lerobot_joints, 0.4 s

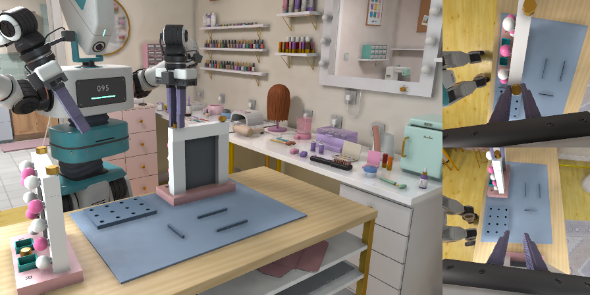R joints 138 56 -122 80 -48 86 133, 503 -302 306, 16 40 -90, 93 -36 0, 33. L joints 115 5 -94 60 -67 100 -33, 510 11 264, 0 -1 -100, 100 2 0, 23. Torso joints 365. Base. Camera 1338 -791 503, -61 75 -27, 78 63 1
{"right_j1.pos": 138.1, "right_j2.pos": 55.6, "right_j3.pos": -122.2, "right_j4.pos": 80.4, "right_j5.pos": -47.5, "right_j6.pos": 86.1, "right_j7.pos": 132.7, "right_grip.pos": 26, "left_j1.pos": 115.0, "left_j2.pos": 4.8, "left_j3.pos": -94.1, "left_j4.pos": 59.9, "left_j5.pos": -67.1, "left_j6.pos": 100.5, "left_j7.pos": -32.7, "left_grip.pos": 18, "t1.pos": 364.8, "forward.pos": 0.0, "left.pos": 0.0, "turn_left.pos": 0.0}

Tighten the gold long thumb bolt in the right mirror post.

{"right_j1.pos": 138.1, "right_j2.pos": 55.6, "right_j3.pos": -122.2, "right_j4.pos": 80.5, "right_j5.pos": -47.6, "right_j6.pos": 86.0, "right_j7.pos": 132.7, "right_grip.pos": 26, "left_j1.pos": 112.9, "left_j2.pos": 4.8, "left_j3.pos": -90.3, "left_j4.pos": 59.5, "left_j5.pos": -70.5, "left_j6.pos": 102.6, "left_j7.pos": -74.3, "left_grip.pos": 0, "t1.pos": 364.8, "forward.pos": 0.2, "left.pos": 0.1, "turn_left.pos": 0.0}
